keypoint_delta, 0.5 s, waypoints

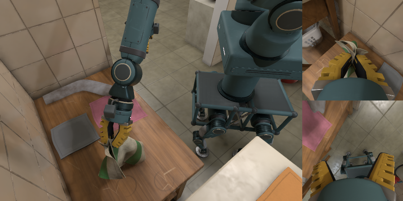R -33 474 758, 0 100 0, 16 0 99, 87. L -122 453 242, -25 72 -64, -94 -2 35, 2. Camera 1231, -2 76 65, 100 3 0

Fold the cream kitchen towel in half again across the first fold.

R500500500 L471490502544502485556501497
